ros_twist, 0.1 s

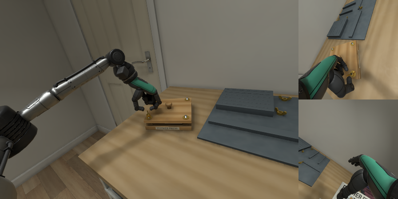R 449 -341 338, 43 0 -91, 91 0 43, 96, tips 15 -12 123, 21 106 124, 4 106 125, -13 107 122, -28 104 102. L 540 383 76, -16 14 -98, -76 61 21, 9, tips 18 -30 106, 18 -64 108, 6 -44 70, -10 -42 61, -22 -40 56. Base. Head 39 11. Camera 216 58 333, 67 62 -42, 60 -78 -19

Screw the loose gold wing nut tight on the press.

right_twist: {linear: {x: 0.000, y: 0.000, z: 0.000}, angular: {x: 0.00, y: 0.00, z: 0.00}}
right_gripper: {position: 0.096}
right_thumb: {thumb_x: 0.000, thumb_y: 0.000, thumb_z: 0.000}
right_index: {index_x: 0.000, index_y: 0.000, index_z: 0.000}
right_middle: {middle_x: 0.000, middle_y: 0.000, middle_z: 0.000}
right_ring: {ring_x: 0.000, ring_y: 0.000, ring_z: 0.000}
right_little: {little_x: 0.000, little_y: 0.000, little_z: 0.000}
left_twist: {linear: {x: -0.006, y: -0.006, z: 0.004}, angular: {x: -0.02, y: 0.01, z: 2.15}}
left_gripper: {position: 0.010}
left_thumb: {thumb_x: 0.000, thumb_y: 0.000, thumb_z: 0.000}
left_index: {index_x: 0.000, index_y: 0.000, index_z: 0.000}
left_middle: {middle_x: 0.000, middle_y: 0.000, middle_z: 0.000}
left_ring: {ring_x: -0.009, ring_y: 0.002, ring_z: 0.016}
left_little: {little_x: -0.001, little_y: -0.001, little_z: 0.009}
cmd_vel: {linear: {x: 0.000, y: 0.000}, angular: {z: 0.00}}
head: {pan: 0.00, tilt: 0.00}
